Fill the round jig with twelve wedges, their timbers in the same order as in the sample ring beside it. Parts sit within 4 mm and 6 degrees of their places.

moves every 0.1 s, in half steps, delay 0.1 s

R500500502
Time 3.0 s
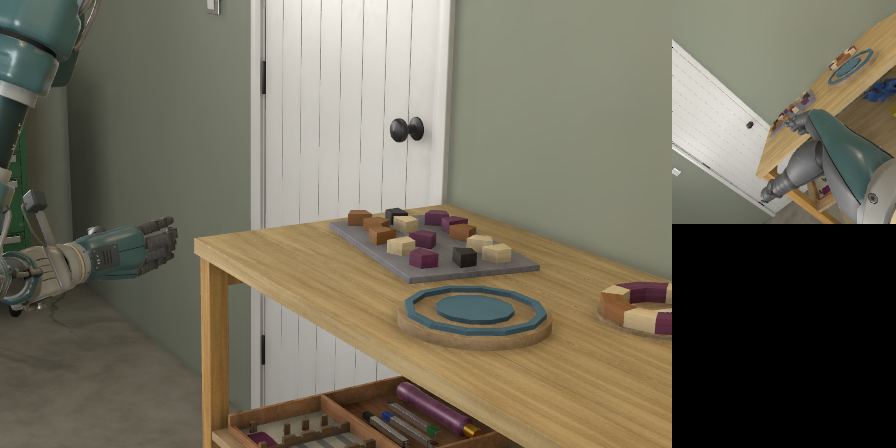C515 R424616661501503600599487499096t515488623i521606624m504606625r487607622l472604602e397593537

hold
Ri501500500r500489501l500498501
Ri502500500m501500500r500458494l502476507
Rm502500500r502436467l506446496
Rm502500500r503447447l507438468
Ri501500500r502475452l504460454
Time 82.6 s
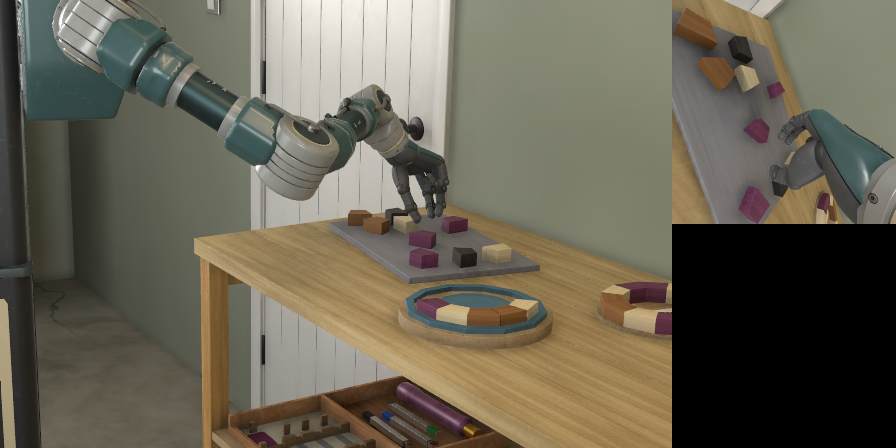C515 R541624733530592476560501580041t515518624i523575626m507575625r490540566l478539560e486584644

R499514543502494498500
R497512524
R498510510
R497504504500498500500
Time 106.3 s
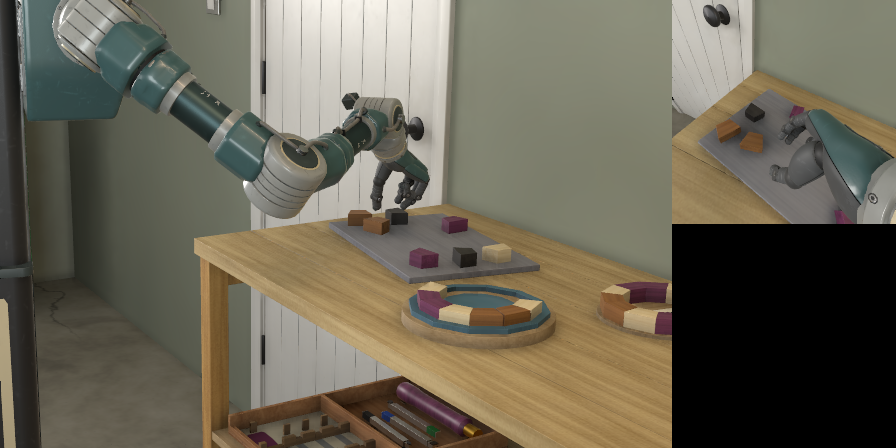C515 R526624751477593530579501561041t514519624i524574625m506575625r490540566l478539560e482591646

R490514547500484500500
R492512527502490500500
R496506511
hold
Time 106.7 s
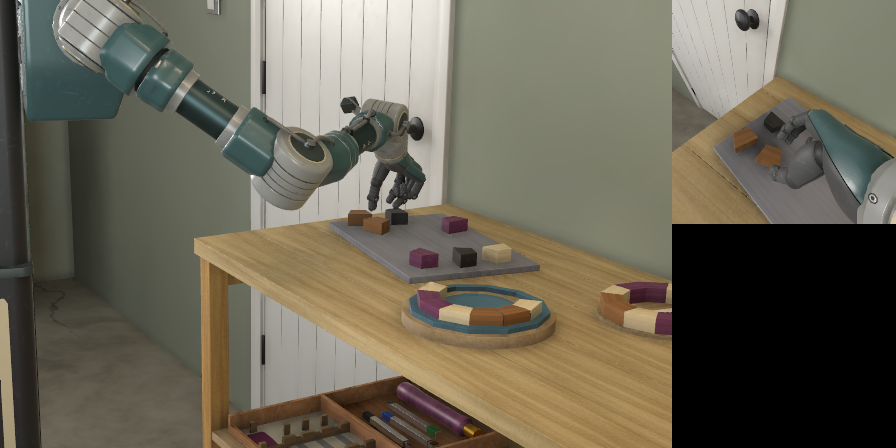C515 R524627762473592527570500571041t514519624i524574625m506575625r490540566l478539560e484591656

hold
R493512507
R489526512498498500500t501502500i500499500m500498500
R487536514t501505500i499498500l501500499
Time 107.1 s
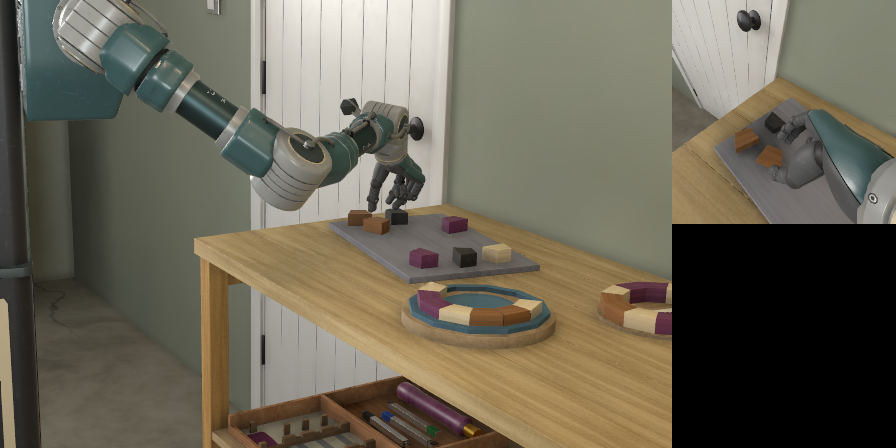C515 R524628762473592527570500571041t514519624i524574625m506575625r490540566l478539560e483591657

R489532512t500501500i500499500l501500500
R491528506
R493520505
R495512503
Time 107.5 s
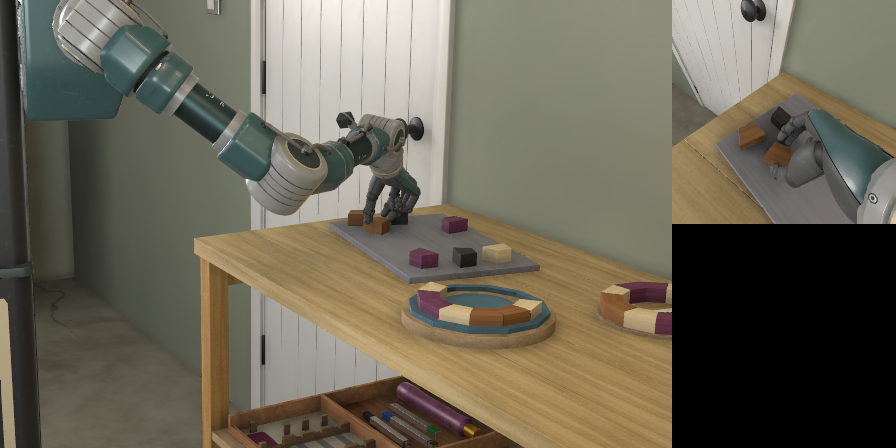C515 R522635764472593526570501572037t515521624i524573625m506573625r490540566l479539560e481594659

R498506502
hold
hold
Rt500502500i500497500m500497500
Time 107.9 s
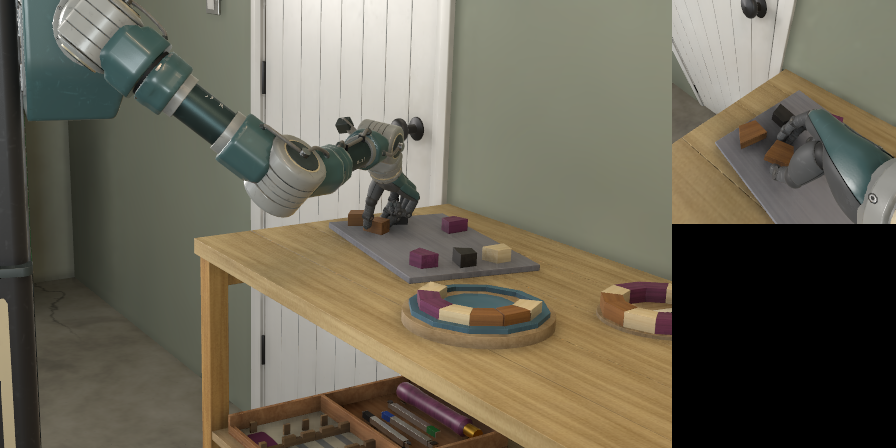C515 R522637764472593526570501572038t515520624i524573625m506573625r490540566l479539560e481594659

Rt500504500i500495500m500495500
Ri500495500m500495500
Rt500504500i500495500m500495500
Rt500504500i500495500m500496500
Rt501506499i499497499m500497499r500500499l500500499
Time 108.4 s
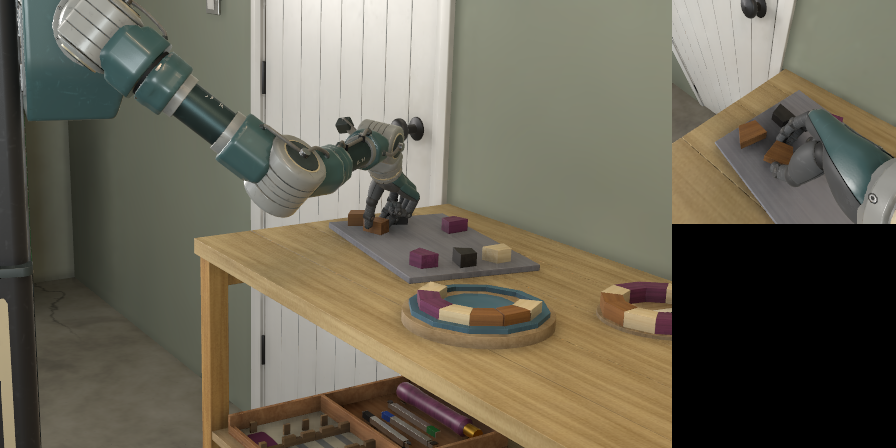C515 R522637764472593526570501572030t515523624i524568626m506569626r490540566l479539560e481594659

Rt501514496i499494498m500495497r500500497l500500498
Rt502521494i498492497m500492496l501500497
Rr500500497
Ri499490498m499490497r500500497l501501497
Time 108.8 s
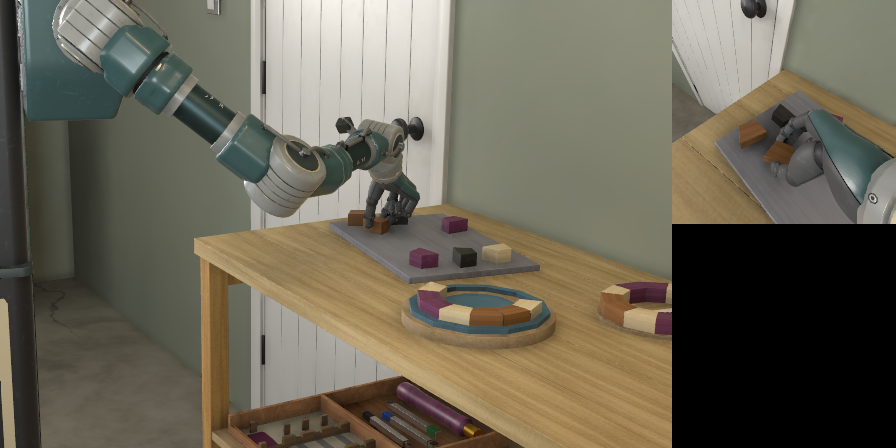C515 R522637764472593526570501572027t515525624i524568625m506568625r490540564l479539558e481594659

Rr500500497
Rr500500497l500500498
Rr500500497l500500498
hold
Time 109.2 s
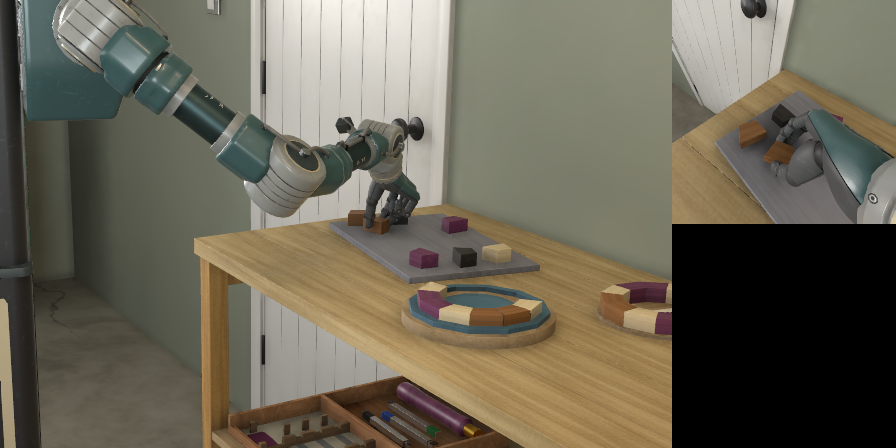C515 R522637764472593526570501572027t515525624i524567626m506567625r490540560l479539554e481594659

R496494501m500491497r500501497l500501498
R496486501e507490497
R498474502
R500462502t501519495r500501499l500501499
R500458492500506500500
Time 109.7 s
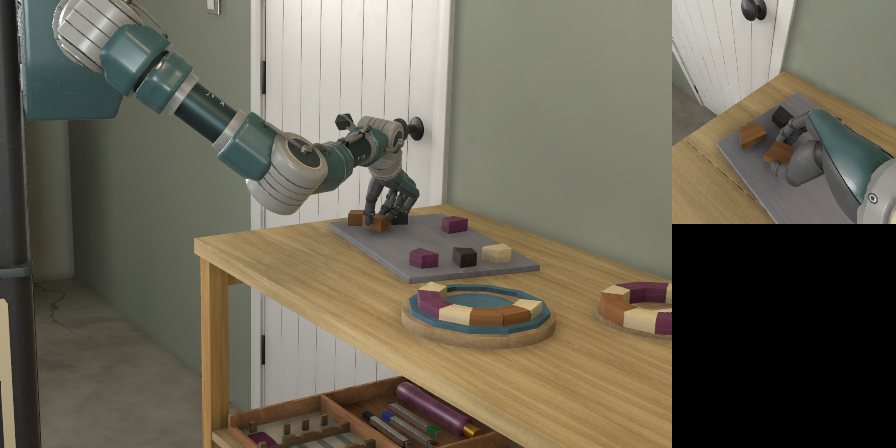C515 R522634764473593526570501572027t515525624i524567626m506567625r490541557l479540552e482593659

R503464476500516500500
R507476455500526500500r499501499l500501499
R508482438498534502500
R511488427498538502500
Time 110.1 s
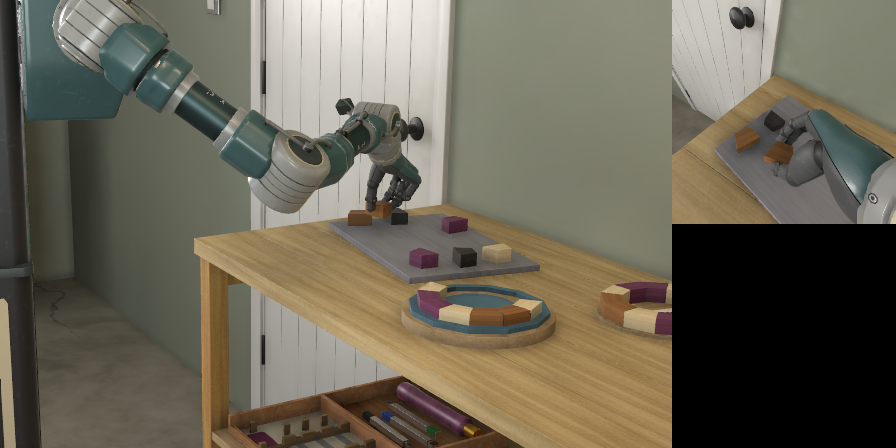C515 R523627760475592529576500565027t515525624i524567625m506567625r490541557l478541551e482592654

R513490425498538502500
R513494427497538504500
R513492427497538504500
R513494427498538502500e483500452
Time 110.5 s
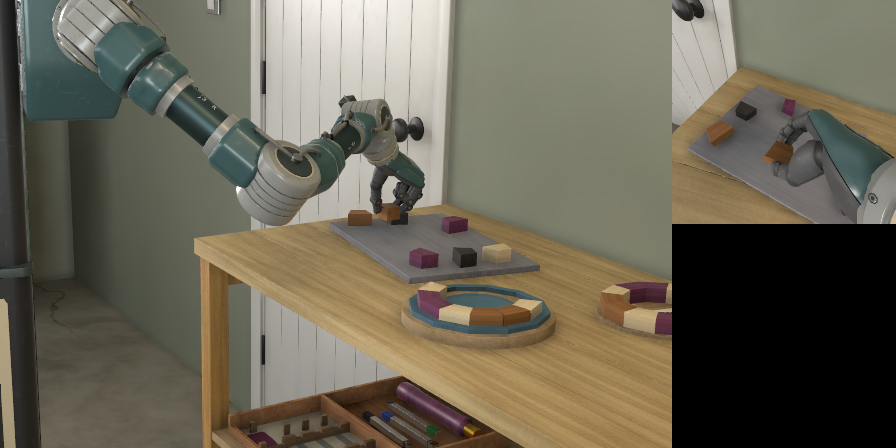C515 R526625745482592534591502542027t514525624i524567625m506567625r490542556l478542551e479594642

R513496427500538502500e483498452
R513496427500540502500
R513498427499540504500
R513498427498538502500
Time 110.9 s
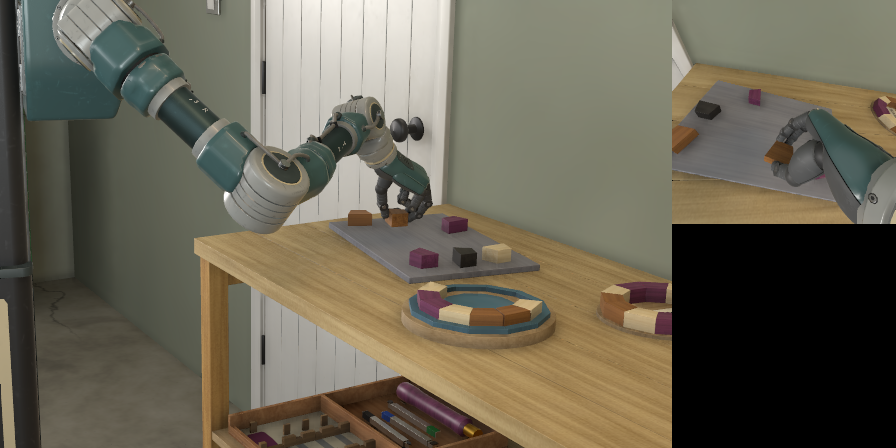C515 R530624730490592537599504516027t514525624i524567625m506567625r490542556l478542551e475594632

R513498427498538502500
R513498427500538502500
R513498427499540504500
R513498427499540504500
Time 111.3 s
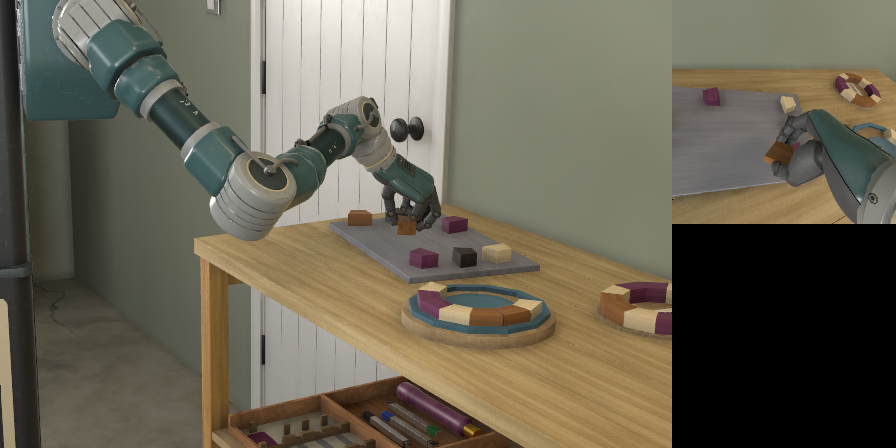C515 R534624715499592539599506489027t514525624i524567625m506567625r490542556l478542551e471594625

R512498429500538502500e488492471
R513500427500538502500
R515498427500538502500
R513500427500540502500
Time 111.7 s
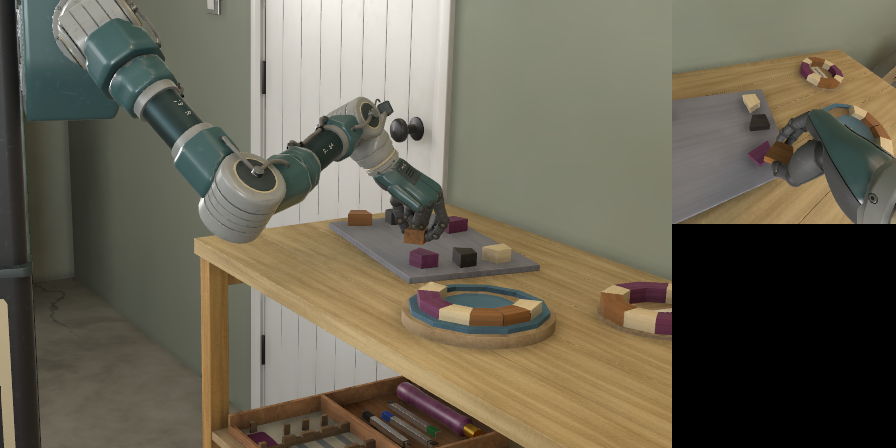C515 R537624700508592538592508463027t514525624i524567625m506567625r490542556l478542551e468593619

R512500429500540502500
R513502427500538502500
R515502427502538502500e490492480
R514502431502538500500e491492482
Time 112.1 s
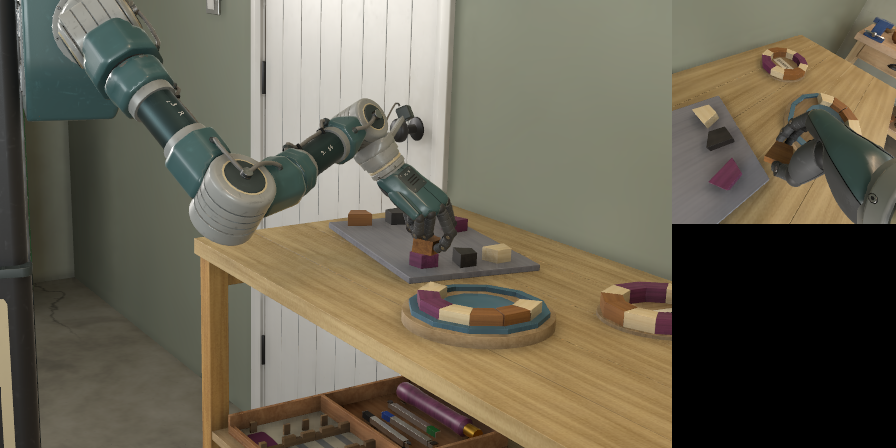C515 R541624685516592536579510439027t514525624i524567625m506567625r490542556l478542551e465593615

R511502435500536500500
R509504445500532500500
R508504453500526502500
R505504466500520502500
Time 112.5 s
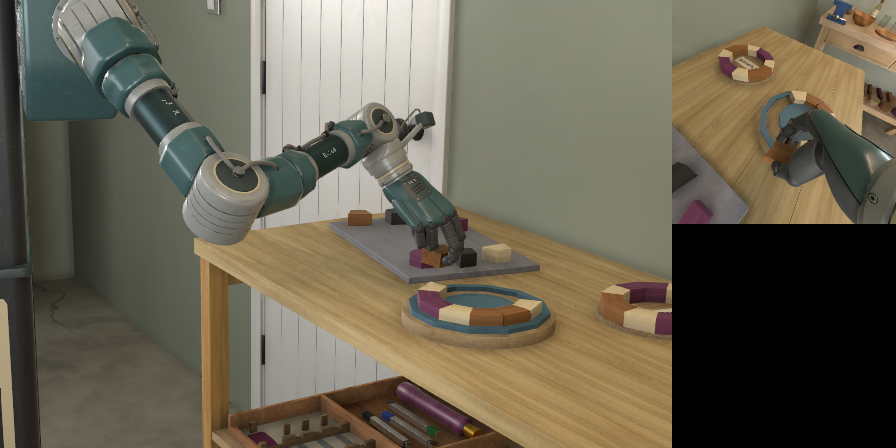C515 R544625671524592532561511422027t514525624i524567625m506567625r490542556l478542551e464592612

R503504476500514500500
R501504486500510500500
R500502492
R498500498
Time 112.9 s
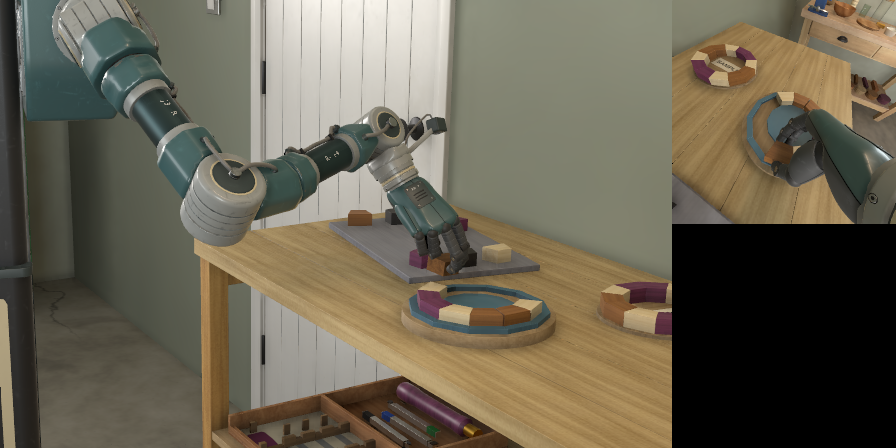C515 R546627666527592530552512416027t514525624i524567625m506567625r490542556l478542551e463593612

Rt503519495i498490497r500501500
hold
hold
hold
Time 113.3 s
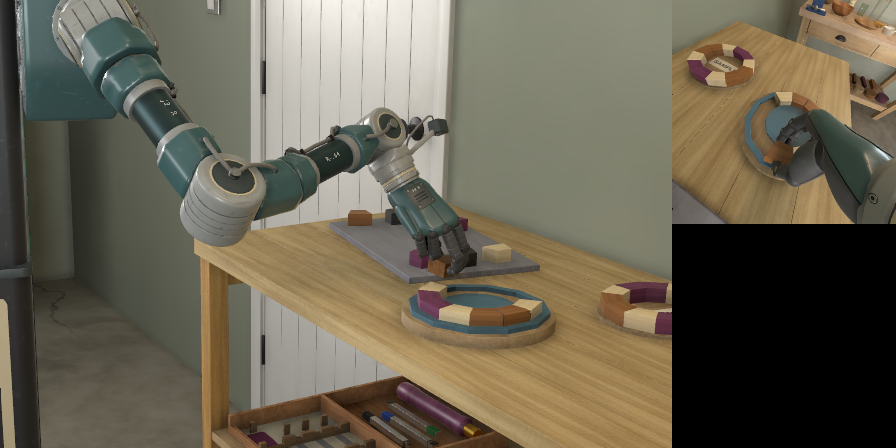C515 R546627665527592529552512415027t515525624i523567625m506567625r490543556l478542551e463593612

hold
R500512500503504496500
R502524500505506495500
R500530498
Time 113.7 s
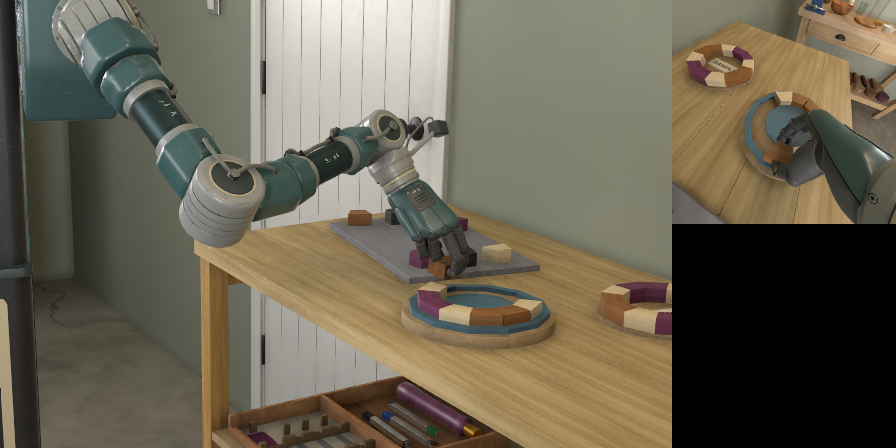C515 R546628665528591530550512414027t515525624i523567625m506567625r490543556l478542551e463593612

R501524494
R501516494
R502508492
R502504492498500498500
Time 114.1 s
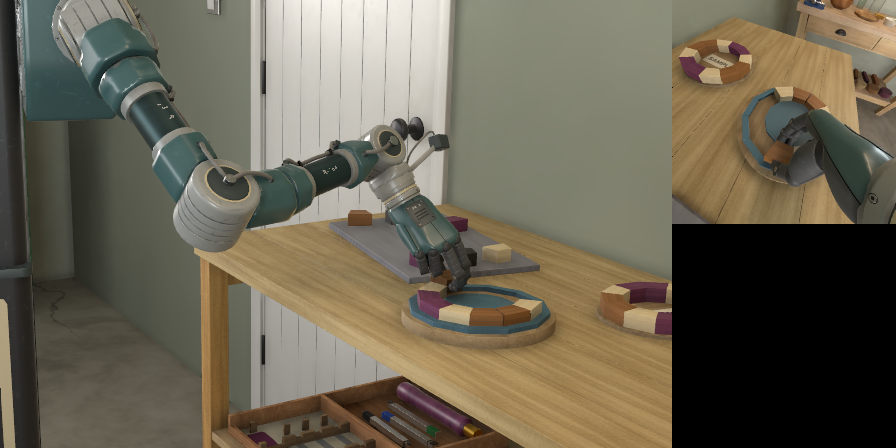C515 R547633664529591531550513414027t515525624i523567625m506567625r490543556l478542551e461595612

R502502492495500497500
R498502498489500494500
R495502505484500491500t501519495e505500505
R494504507484500491500
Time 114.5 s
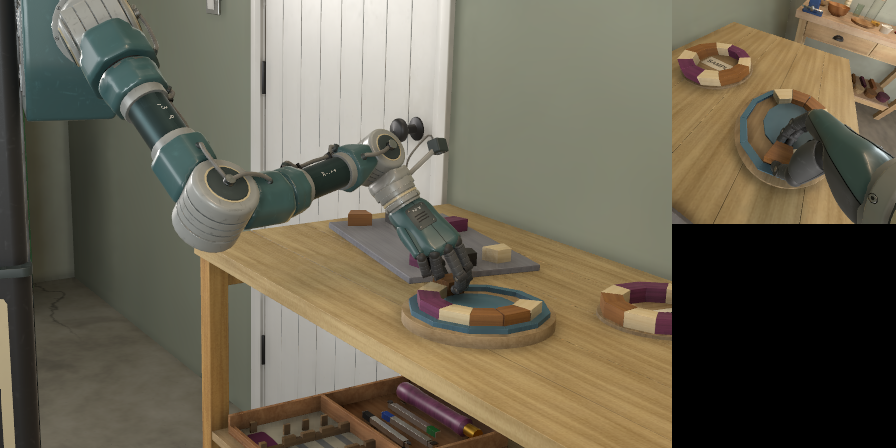C515 R547634663532591526550508414027t515525624i523567625m506567625r490543556l478542551e461595612

R497502505487500493500
R495502505
Rt501515496i500493498m500494498
Rt500505499i500498499m500498499
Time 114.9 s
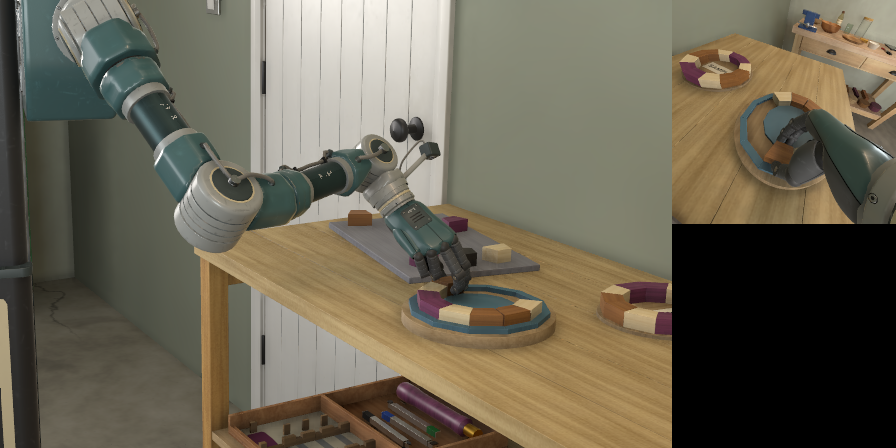C515 R547635663536591520550499413027t515525624i523567625m506567625r490543556l478542551e461595613

Rt500499500i500501500m500501500
Rt500499500i499501500m500501500
Rt500498500i499502500m500502500
Rt500498500i500502500m500502500
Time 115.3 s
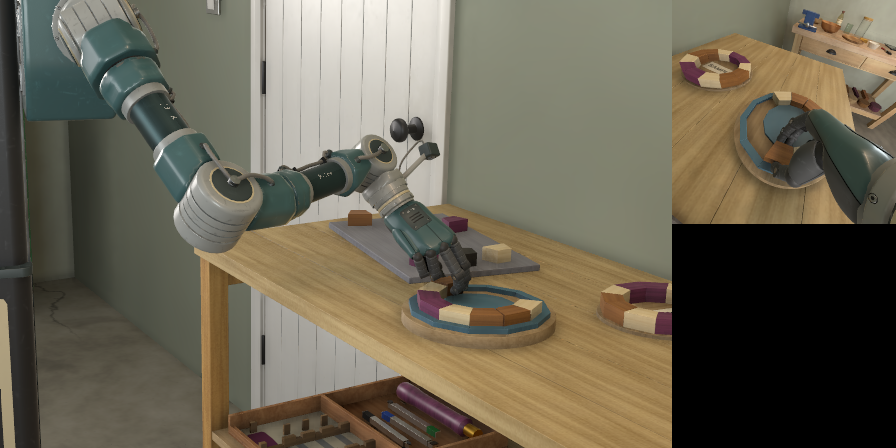C515 R547635663535591520550499413030t515523624i523568625m506568625r490543556l478542551e461595613

Rt500495500i500506500m500506500r500499501l500499501
Rt500496500m500507500r500497503l500500503
Rt500498500r500498506l500499504
Ri501501500m500502500r500499504l501498506
